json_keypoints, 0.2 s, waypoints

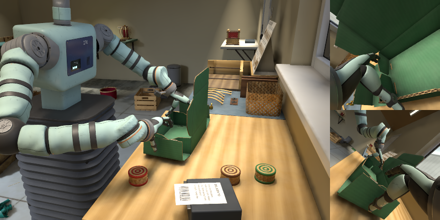R 474 -171 888, 17 52 -84, 26 80 55, 81, tips 12 -10 103, 18 89 104, 3 90 106. L 491 90 857, 3 1 -100, -98 -21 -3, 81, tips 12 29 91, 18 -109 90, 3 -108 92. Base. Camera 702 -930 1279, -25 90 -35, 96 26 -2
{"right": {"points": [453.9, -234.0, 988.1, 461.2, -211.4, 860.1, 487.2, -131.4, 915.3], "thumb": [12.3, -10.1, 103.3], "index": [17.8, 88.8, 104.3], "middle": [3.4, 90.0, 105.7]}, "left": {"points": [488.0, 89.2, 977.2, 442.2, 79.4, 855.8, 540.5, 100.8, 858.7], "thumb": [12.3, 28.7, 91.5], "index": [17.9, -109.1, 89.9], "middle": [2.8, -108.2, 91.8]}, "base": [0.0, 0.0, 0.000]}

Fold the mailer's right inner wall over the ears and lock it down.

{"right": {"points": [452.1, -236.6, 959.5, 462.6, -206.9, 833.2, 488.4, -130.5, 893.4], "thumb": [12.3, -10.4, 103.7], "index": [17.7, 88.3, 104.9], "middle": [3.5, 89.4, 105.6]}, "left": {"points": [489.8, 89.7, 971.4, 442.4, 79.8, 850.6, 540.7, 101.4, 852.2], "thumb": [13.0, 25.8, 93.5], "index": [17.7, -105.3, 92.5], "middle": [3.6, -106.8, 92.6]}}
